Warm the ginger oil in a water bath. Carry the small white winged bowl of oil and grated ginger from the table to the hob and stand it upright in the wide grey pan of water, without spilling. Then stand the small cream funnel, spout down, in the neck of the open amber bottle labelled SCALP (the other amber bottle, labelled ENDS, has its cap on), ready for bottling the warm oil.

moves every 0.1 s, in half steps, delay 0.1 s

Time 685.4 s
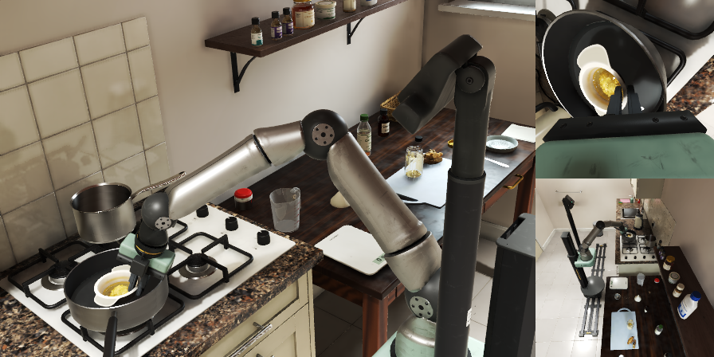C528 R410715527461592510589540477012e517629530

R508480498
R515458495503500499505
R511438497505494503500
R500426500509486508506
R490426505513482510500
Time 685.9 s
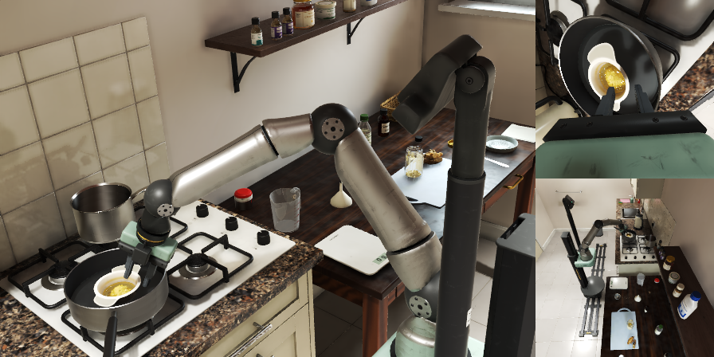C528 R412705526459591510589542481041e521625528

R481434505514480511504
R481450505511484509500
R487464502507488507500
R493480503504494505500
hold
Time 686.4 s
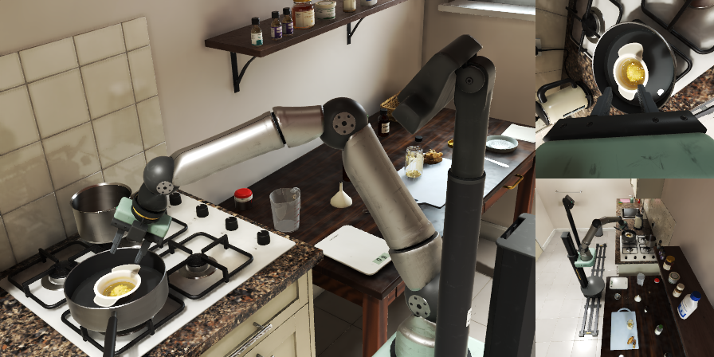C528 R409691527450586513586550498044e526622527

hold
hold
B500497500
B500488500
R500500500 B500476500
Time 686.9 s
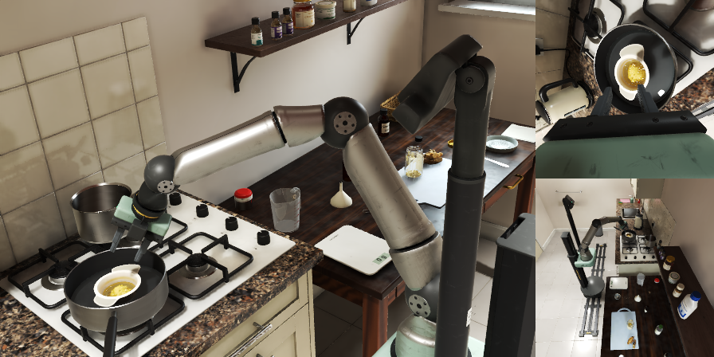C528 R409691528450586513586551498044e527622527

B500464499
B500454499
B500447500
B500441500
B500437499
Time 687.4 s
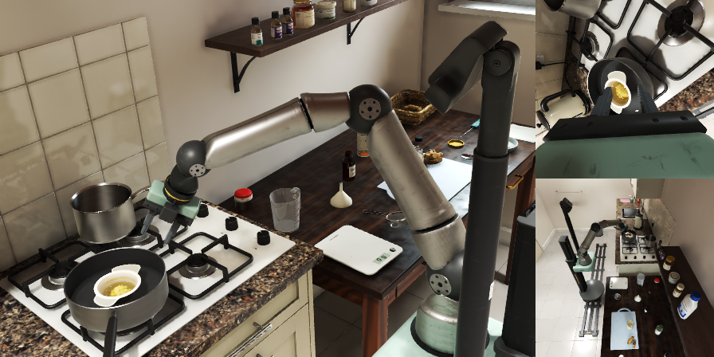C528 R425691545450586513586551498044e540622542

B500436499
B500438499
B500443499
B500449500
B501457500
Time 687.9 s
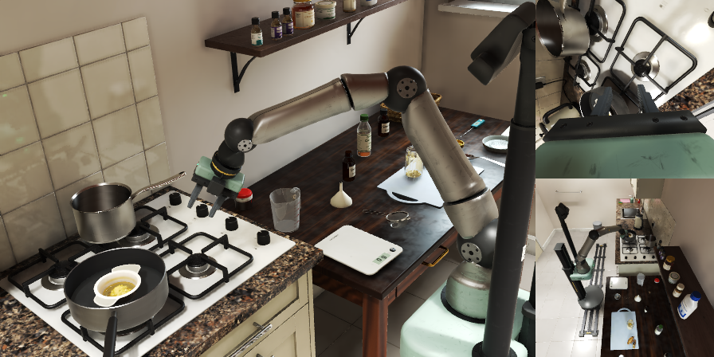C528 R447691571450586513586551498044e563622568

B501468500
B499480499
B499491500
hold
hold
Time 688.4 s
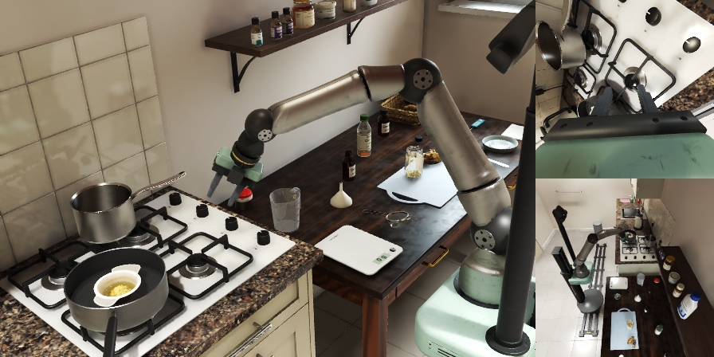C528 R456691580450586513586551498044e574622580

hold
hold
hold
hold
R514508516505494503500
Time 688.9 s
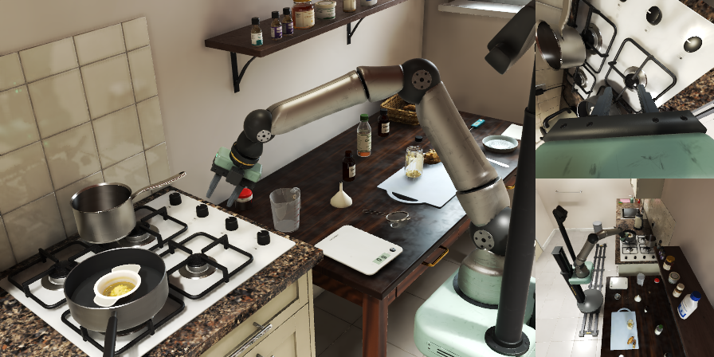C528 R456691580450586513586551498044e574622579

R530516535510490506500
R548524555516484508500
R558532566520478510503
R565534575523476512500
R568534577523478512500
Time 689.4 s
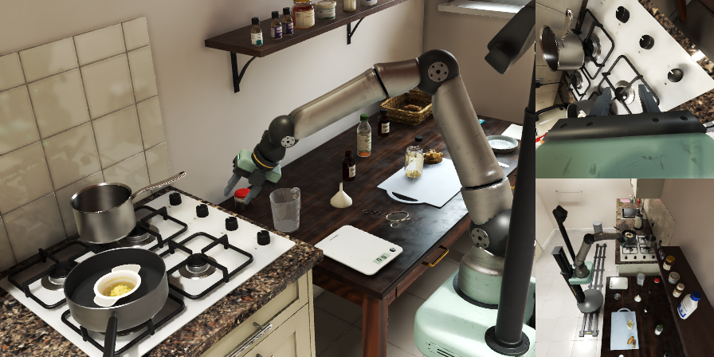C528 R467697593442580516581556517047e584618580

R566536576523478512500
R565538577523478512503
R565536577523478512500
R565536577524478510500
R565538577524480510500
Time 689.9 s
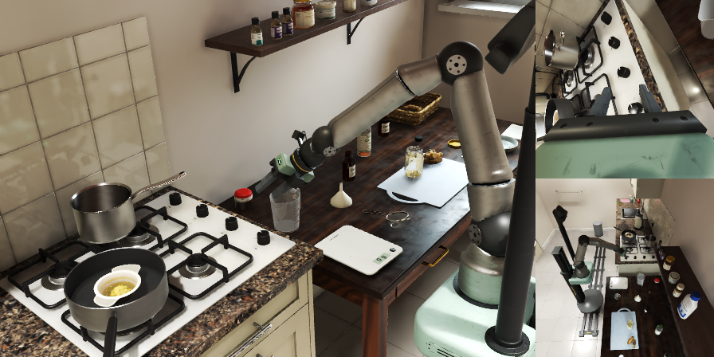C528 R485707614429568519568557546050e597615582

R563538576523480512503
R563536576523480512500
R564536579523482512500
R562536578523484512500
R562538578523484512503
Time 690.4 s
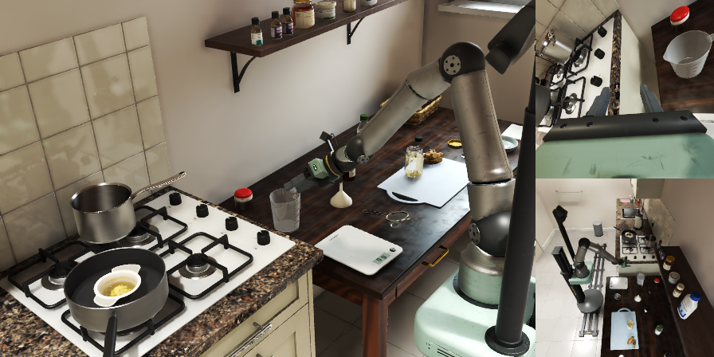C528 R503717636419555519551550570053e601617588

R564538579522484511500
R564538579522484511500
R562538578523486512500e536550571
R562538578522486511503e539554571
R562538578522486511500e538558565
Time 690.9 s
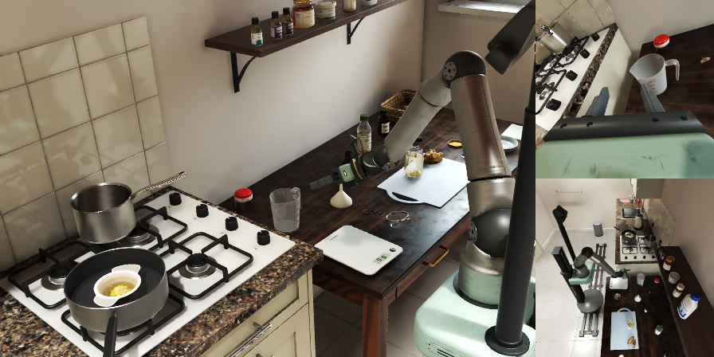C528 R520727657411542517534538586059e608628606

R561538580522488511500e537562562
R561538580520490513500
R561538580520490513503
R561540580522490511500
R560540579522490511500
